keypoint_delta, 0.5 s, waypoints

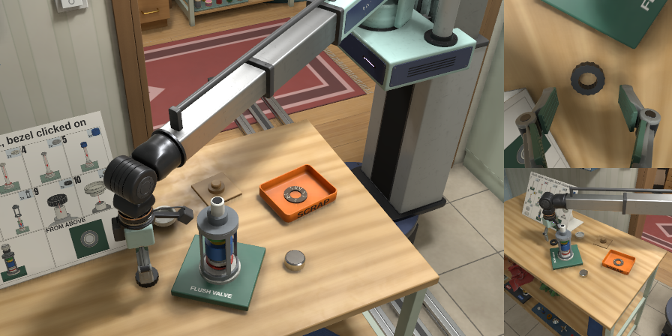R -209 968 808, 0 100 0, 24 0 -97, 70. Camera 1021, 1 66 75, 100 -1 0

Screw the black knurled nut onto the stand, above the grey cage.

R500536501500500499500500499
